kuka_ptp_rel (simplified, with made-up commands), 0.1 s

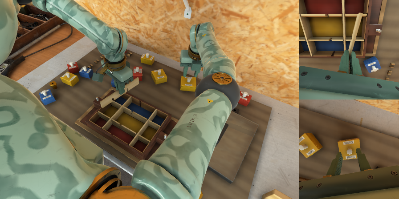R joints 99 7 -95 40 -115 87 -22, 702 -104 92, 14 8 -99, 50 -87 0, 36. L joints 123 21 -117 112 122 -78 93, 448 72 123, 0 0 -100, 23 97 0, 5. Torso joints 221. Base. Camera 114 -270 639, 53 34 -78, 54 -84 0

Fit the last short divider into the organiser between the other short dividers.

R: PTP_REL {A1 -0.02, A2 -0.10, A3 0.00, A4 -0.19, A5 0.02, A6 0.01, A7 -0.09}
L: PTP_REL {A1 0.20, A2 -3.49, A3 -0.28, A4 -0.01, A5 -0.17, A6 1.49, A7 5.84}
L: GRIP(0.0)
